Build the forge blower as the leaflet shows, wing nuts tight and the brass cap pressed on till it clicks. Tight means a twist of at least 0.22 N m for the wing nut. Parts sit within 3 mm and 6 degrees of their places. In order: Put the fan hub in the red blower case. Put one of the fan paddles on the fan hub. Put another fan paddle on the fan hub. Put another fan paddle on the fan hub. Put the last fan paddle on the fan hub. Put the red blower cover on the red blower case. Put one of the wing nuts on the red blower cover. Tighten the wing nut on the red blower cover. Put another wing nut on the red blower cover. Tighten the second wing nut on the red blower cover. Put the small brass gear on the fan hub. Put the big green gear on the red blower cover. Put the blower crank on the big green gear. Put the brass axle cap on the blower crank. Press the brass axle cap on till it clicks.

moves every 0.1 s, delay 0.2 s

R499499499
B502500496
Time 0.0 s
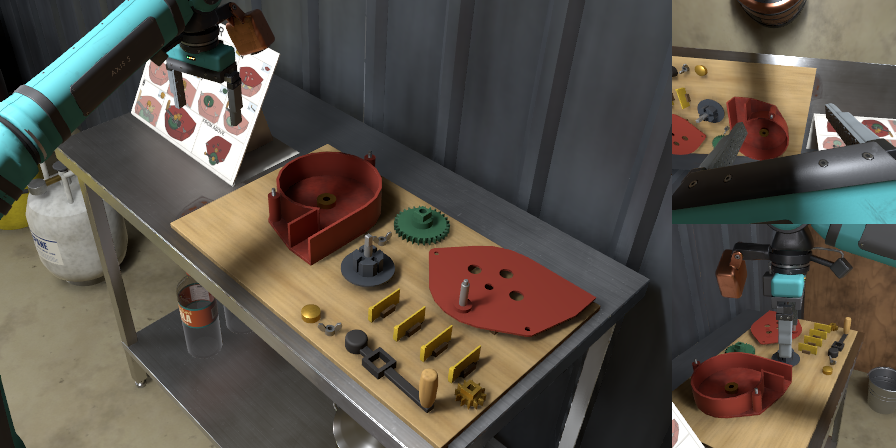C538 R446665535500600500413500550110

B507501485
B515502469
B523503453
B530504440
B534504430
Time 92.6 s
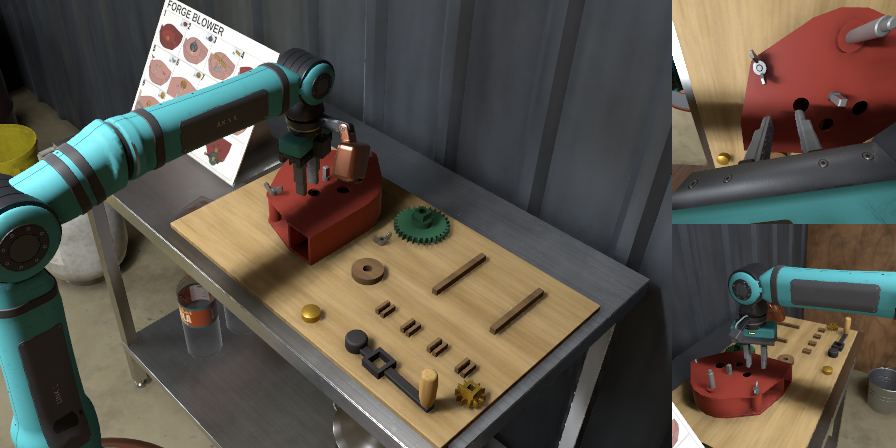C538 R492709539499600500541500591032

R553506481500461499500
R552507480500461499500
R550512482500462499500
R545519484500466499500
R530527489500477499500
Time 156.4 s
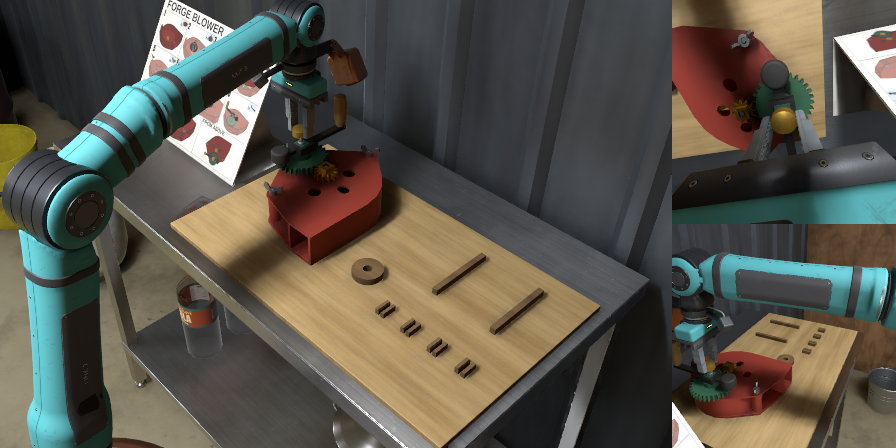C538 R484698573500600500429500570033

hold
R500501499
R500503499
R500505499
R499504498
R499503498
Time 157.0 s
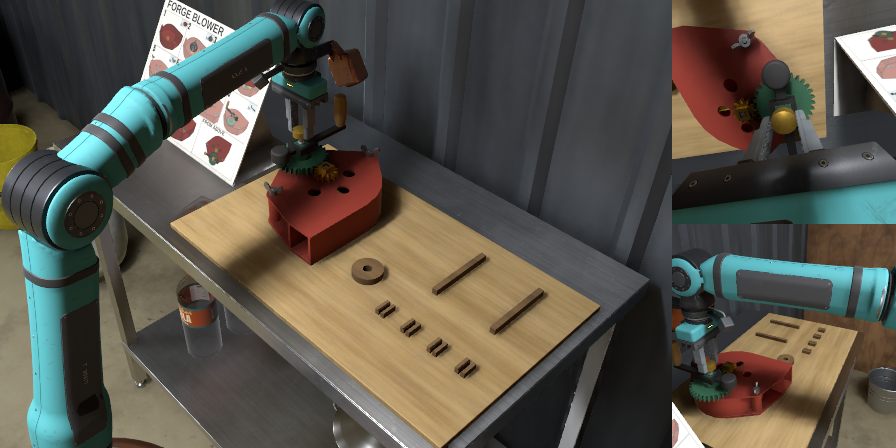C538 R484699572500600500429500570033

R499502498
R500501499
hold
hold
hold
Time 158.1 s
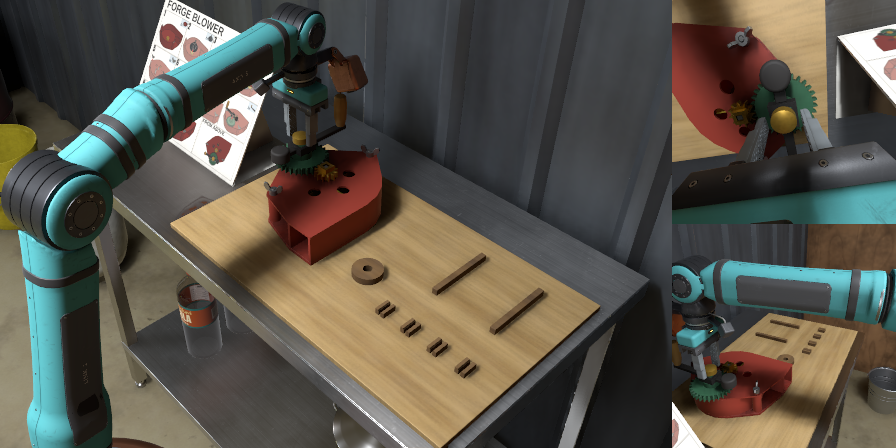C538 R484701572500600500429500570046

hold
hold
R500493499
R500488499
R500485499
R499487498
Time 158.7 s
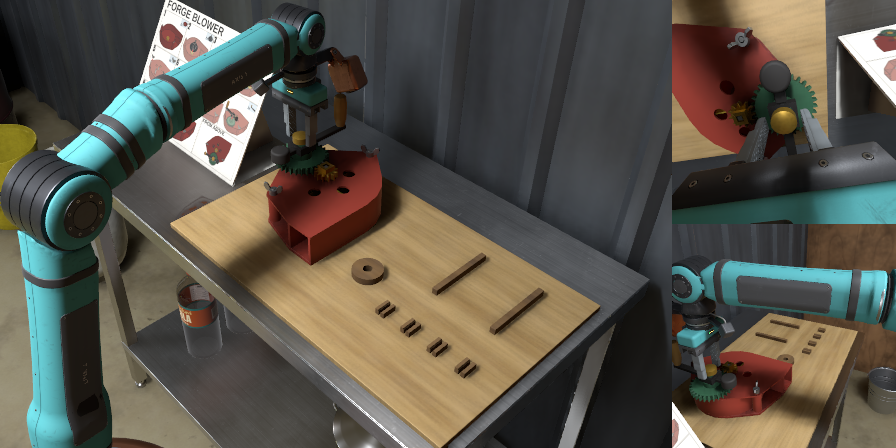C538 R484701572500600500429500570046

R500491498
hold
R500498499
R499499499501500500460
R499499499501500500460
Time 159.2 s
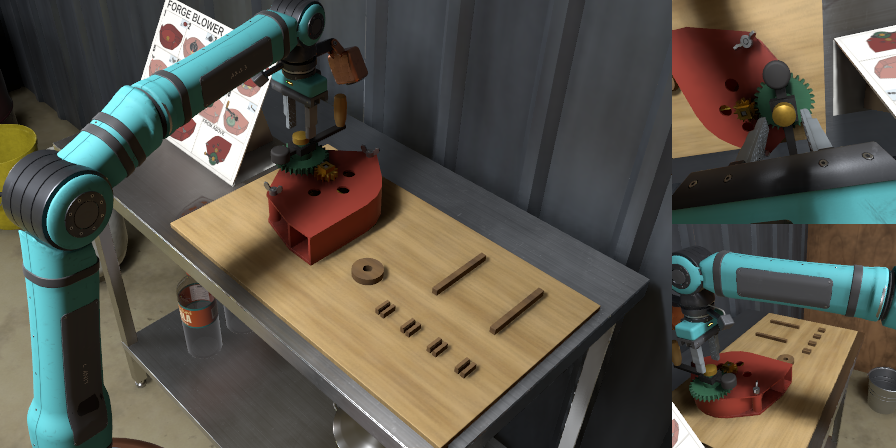C538 R484697572500600500429500570046

R499498498500500500469
hold
R500499499
hold
hold
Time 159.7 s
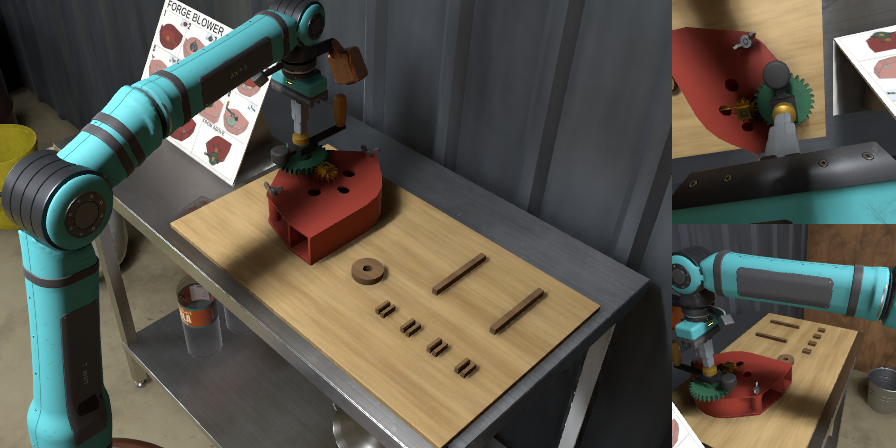C538 R484697572500600500429500570000

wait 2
R500500498
R500502499
R499503499
R499502499
R499501498
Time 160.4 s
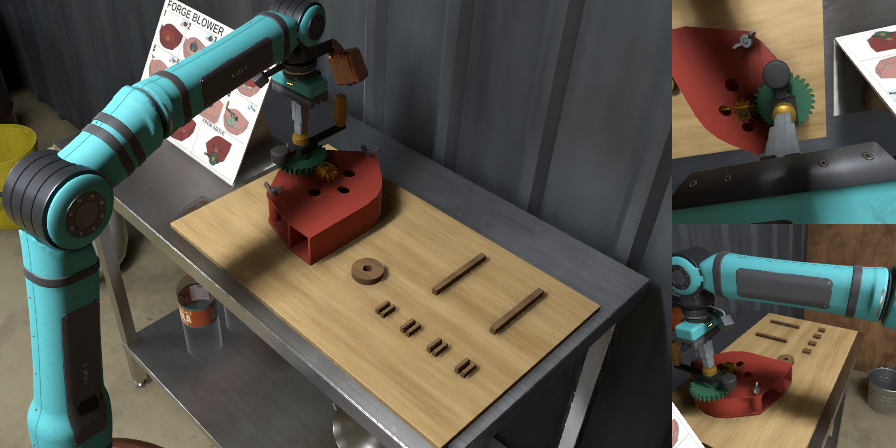C538 R484698572500600500429500570000

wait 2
R500503498
R500506498500500500500
R500508499
R500510499
R500513499
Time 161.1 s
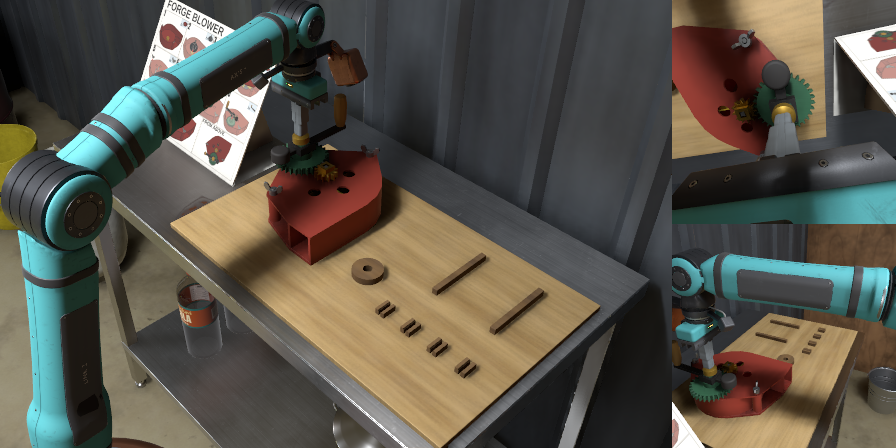C538 R484698572500600500429500570000

R499514498
hold
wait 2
R499497498499500500510
R499479498499500500540
R498456496500500500540
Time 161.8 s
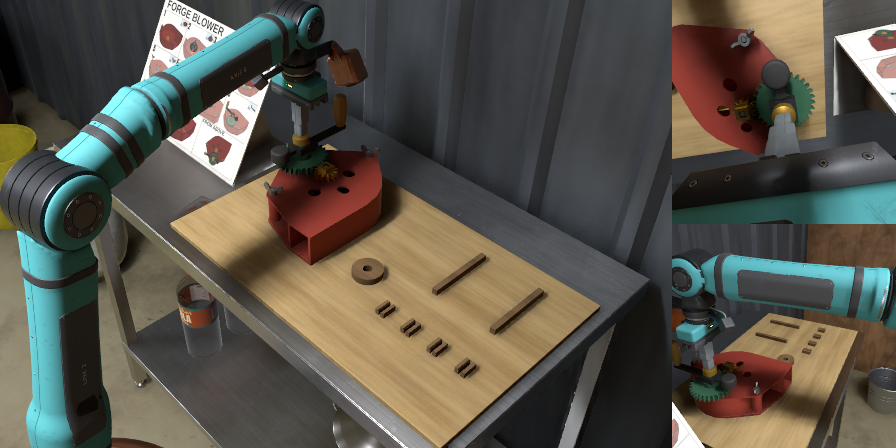C538 R484698572501600501429500570000

R495438492500500500538
R487439481
R479449472500500500503
R476463467
R479473470
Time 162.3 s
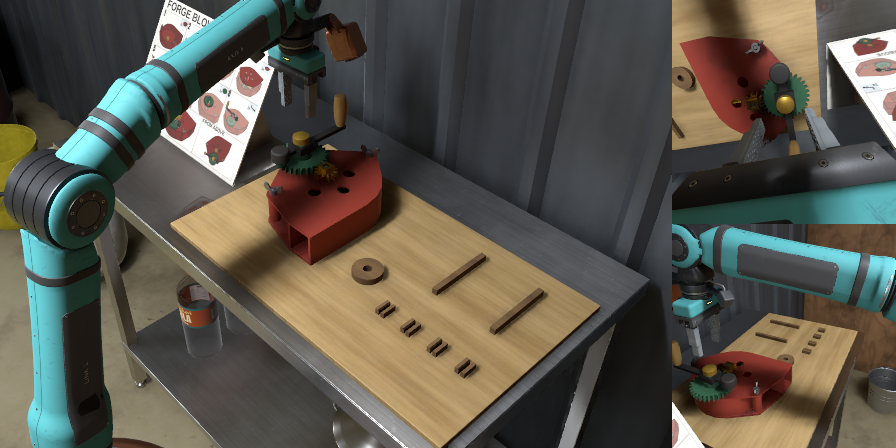C538 R482679569500600500429500570060

R488486481
R494493491
hold
hold
hold
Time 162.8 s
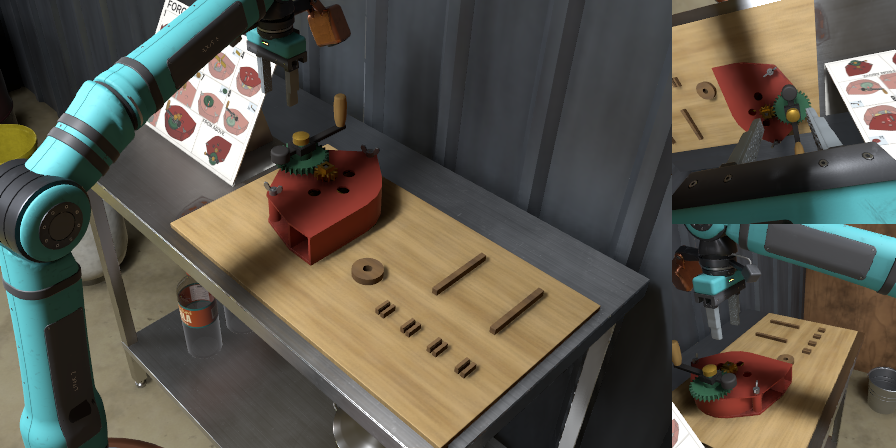C538 R475671560500600500429500570060

hold
hold
hold
hold
hold
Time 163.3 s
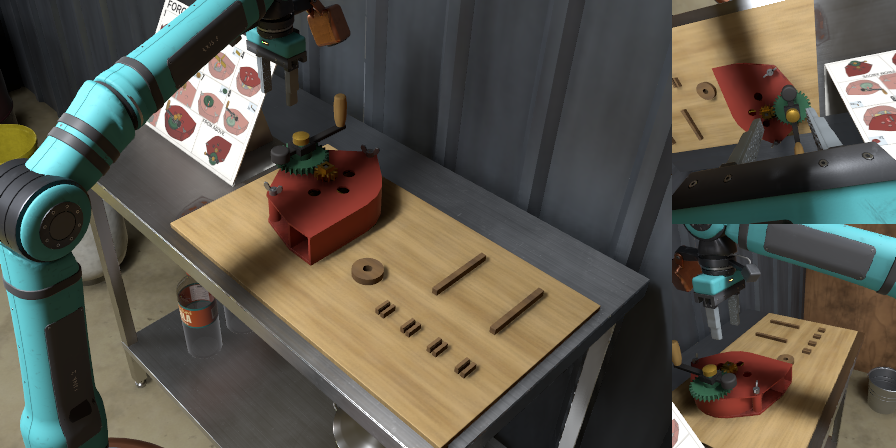C538 R475671560500600500429500570060

hold
hold
hold
hold
hold
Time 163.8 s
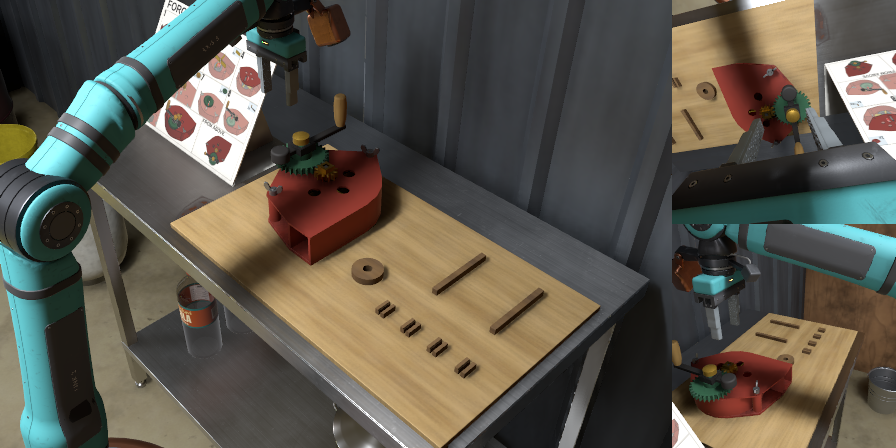C538 R475671560500600500429500570060

done
